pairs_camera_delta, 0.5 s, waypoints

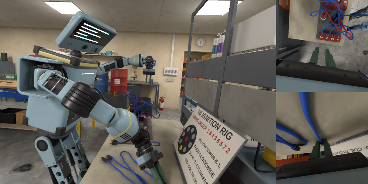R 98 362 547, 47 80 -38, 70 -8 71, 13. L 95 -94 1253, -8 99 -10, -99 -7 13, 21. Base. Camera 455, 5 -99 -16

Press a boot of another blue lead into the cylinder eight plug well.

R: position x=-9 y=-66 z=+0 rotation rx=+4.7 ry=+1.2 rz=+4.7 grip=-13 | L: position x=+0 y=+0 z=+0 rotation rx=-0.5 ry=+0.0 rz=+0.2 | base forward=+0 left=+0 turn_left=+0.0
